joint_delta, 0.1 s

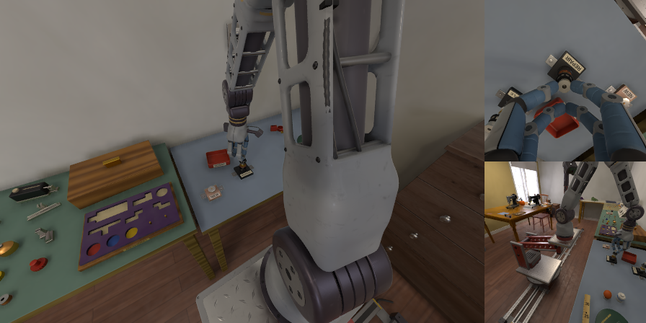R joints 12 22 124 0 34 -142, 739 -90 96, 0 0 -100, -65 76 0, 15, tips 18 -16 147, 18 15 146, -18 6 144, -18 -6 144. Torso joints 335. Base. Head -31 45. Camera 306 149 549, 61 -36 -71, -51 -86 0

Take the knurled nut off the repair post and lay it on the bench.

R497493511501496286485t500512495i500483493m500491495r500509496 B500500500 E500499
